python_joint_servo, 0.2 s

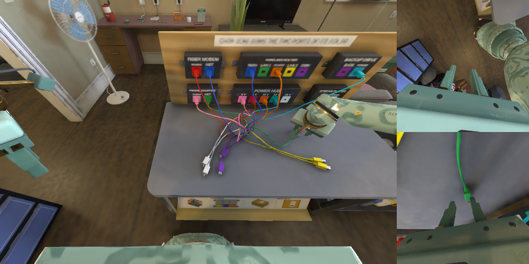R joints 102 66 -116 106 -150 82 -105, 519 -434 32, 35 -35 -87, 71 71 1, 34. L joints 145 75 -113 140 -110 135 -21, 272 317 233, -17 12 -98, -58 -81 0, 34. Torso joints 307. Base. Head 0 51. Camera 154 0 476, 63 0 -78, 0 -100 0
right.servo_j([1.783, 1.144, -2.021, 1.852, -2.621, 1.423, -1.836])
right.gripper.move(0.034)
left.servo_j([2.528, 1.301, -1.972, 2.435, -1.923, 2.351, -0.368])
left.gripper.move(0.034)
torso.move(0.307)
base.move(0.000, 0.000, 0.000)
head.move(-0.001, 0.894)

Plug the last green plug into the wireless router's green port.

right.servo_j([1.771, 1.138, -2.022, 1.840, -2.619, 1.410, -1.832])
left.servo_j([2.526, 1.297, -1.972, 2.432, -1.921, 2.348, -0.366])
head.move(0.001, 0.893)
